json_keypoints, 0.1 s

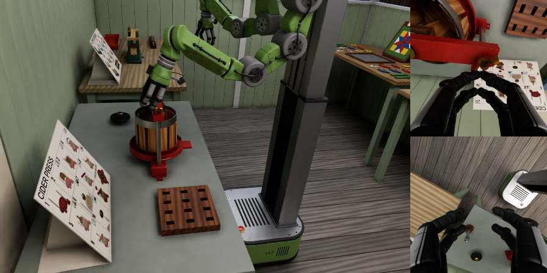R 260 -531 346, 0 0 -100, -53 85 0, 50, tips 18 -33 146, 18 33 146, -18 33 147, -18 -33 146. L 620 247 312, 42 4 -91, -10 99 0, 0, tips 19 8 147, 18 -4 146, -18 -8 146, -18 5 147. Base. Camera 648 1307 765, -20 -85 -48, -98 20 6
{"right": {"points": [260.3, -530.6, 465.9, 278.8, -560.1, 345.9, 241.7, -501.0, 345.9], "thumb": [18.4, -32.6, 146.3], "index": [18.4, 33.2, 146.5], "middle": [-18.4, 33.0, 146.5], "ring": [-18.4, -32.8, 146.4]}, "left": {"points": [570.2, 241.3, 420.6, 619.1, 256.5, 311.6, 621.1, 236.6, 311.6], "thumb": [18.6, 8.2, 147.0], "index": [18.4, -4.0, 145.7], "middle": [-18.4, -7.8, 146.4], "ring": [-18.4, 4.8, 146.6]}, "base": [0.0, 0.0, 0.000]}

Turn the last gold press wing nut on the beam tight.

{"right": {"points": [261.3, -531.2, 465.4, 280.0, -560.8, 345.4, 242.5, -501.3, 345.5], "index": [18.4, 32.7, 146.5], "middle": [-18.4, 32.5, 146.6], "ring": [-18.4, -33.1, 146.4]}, "left": {"points": [554.0, 219.4, 418.4, 603.1, 234.5, 309.5, 605.1, 214.6, 309.4], "thumb": [18.6, 3.7, 145.2], "index": [18.4, -2.1, 144.4], "middle": [-18.4, -2.8, 144.3], "ring": [-18.4, 0.1, 144.5]}, "base": [0.0, -0.1, 0.000]}
